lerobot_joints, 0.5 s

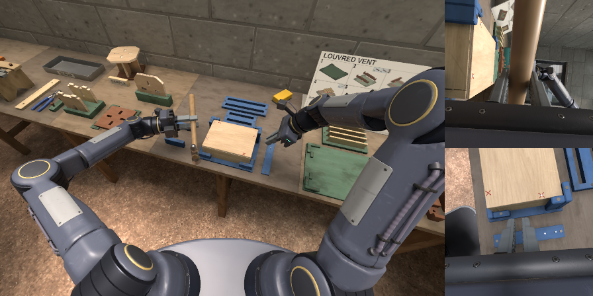R joints -8 30 -20 101 32 45 79, 507 -175 130, 20 49 -85, 93 -37 0, 9. L joints 48 75 60 78 15 57 -20, 577 104 157, 14 -99 0, 0 0 100, 28. Torso joints 515. Base. Head 0 53. Camera 48 0 700, 60 0 -80, 0 -100 0
{"right_j1.pos": -7.7, "right_j2.pos": 30.0, "right_j3.pos": -20.5, "right_j4.pos": 100.7, "right_j5.pos": 31.7, "right_j6.pos": 45.2, "right_j7.pos": 79.1, "right_grip.pos": 9, "left_j1.pos": 48.4, "left_j2.pos": 74.6, "left_j3.pos": 60.0, "left_j4.pos": 77.8, "left_j5.pos": 15.2, "left_j6.pos": 56.5, "left_j7.pos": -20.0, "left_grip.pos": 25, "t1.pos": 514.9, "forward.pos": 0.0, "left.pos": 0.0, "turn_left.pos": 0.0, "pan.pos": -0.1, "tilt.pos": 53.3}

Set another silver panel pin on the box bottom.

{"right_j1.pos": 4.4, "right_j2.pos": 42.3, "right_j3.pos": -16.7, "right_j4.pos": 93.6, "right_j5.pos": 35.2, "right_j6.pos": 45.1, "right_j7.pos": 64.1, "right_grip.pos": 9, "left_j1.pos": 48.4, "left_j2.pos": 74.5, "left_j3.pos": 59.9, "left_j4.pos": 78.0, "left_j5.pos": 15.5, "left_j6.pos": 56.6, "left_j7.pos": -19.4, "left_grip.pos": 0, "t1.pos": 515.1, "forward.pos": 0.0, "left.pos": -0.1, "turn_left.pos": 0.0, "pan.pos": 0.0, "tilt.pos": 53.3}
